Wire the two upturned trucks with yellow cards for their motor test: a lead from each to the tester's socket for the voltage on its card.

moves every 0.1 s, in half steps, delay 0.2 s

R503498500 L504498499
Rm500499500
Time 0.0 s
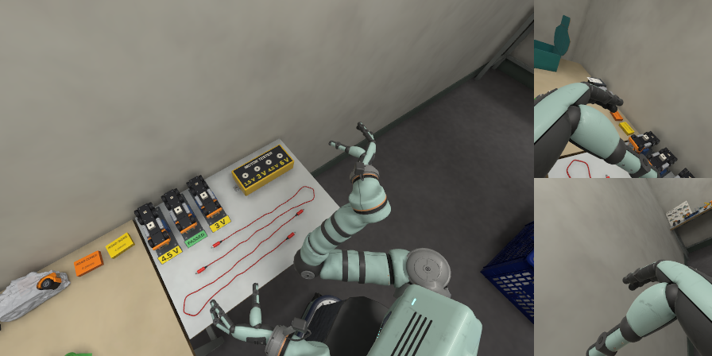C562 R553631355445514582582496556080t513490603i518589604m503590605e533692284 L483656259462529588592507538080t513510603i518411604m503411605e472645177

Ri498500500m500484499
Ri496500500m500463488 L503496500
Ri496500500m501453468
Ri497500500m502464463
Rm501483472
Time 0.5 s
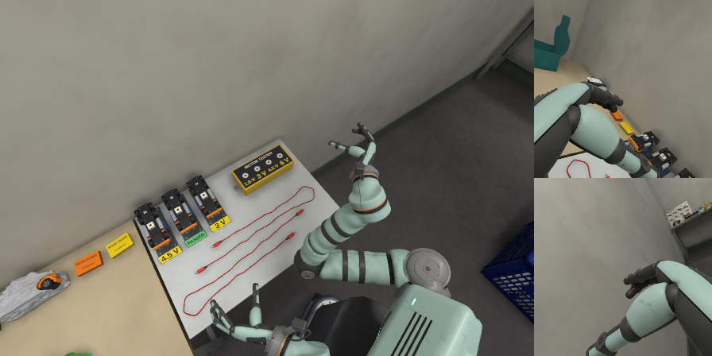C562 R553631355445514582582496556073t513490603i515589604m503563600e533692284 L483656259462529588592507538080t513510603i518411604m503411605e472645177

hold
Rm500498494
Rm500500496
Lm500501500
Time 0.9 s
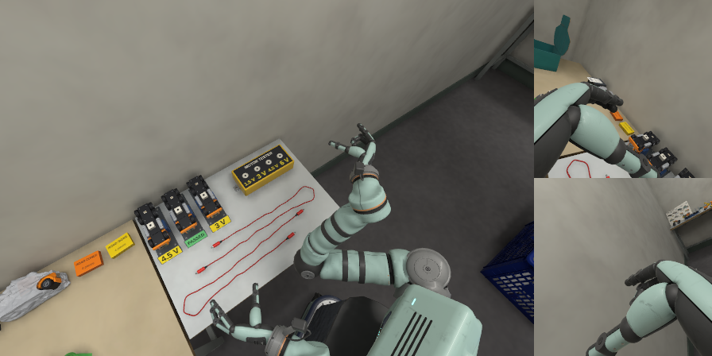C562 R553631355445514582582496556060t513490603i513589604m505536566e533692284 L483656259462529588592507538080t513510603i518411604m503411605e472645177

Li498500500m500516499
Li496500500m500537488
Li496500500m501547468
Li497500500m502536463
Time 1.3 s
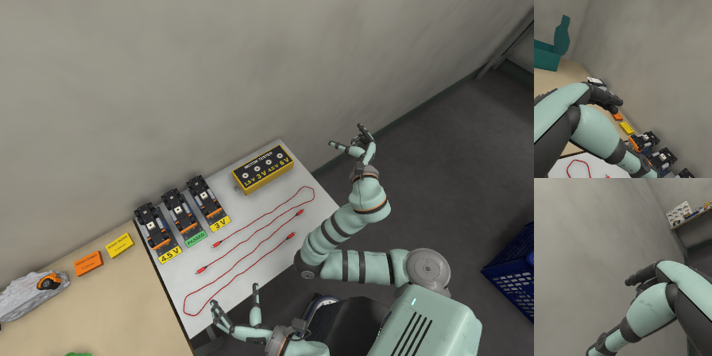C562 R553631355445514582582496556061t513489603i513589604m505537562e533692284 L483656259462529588592507538080t513510603i517411604m503420605e472645177

Lm501516472
Lm501504488
Lm500502494
Lm500501496
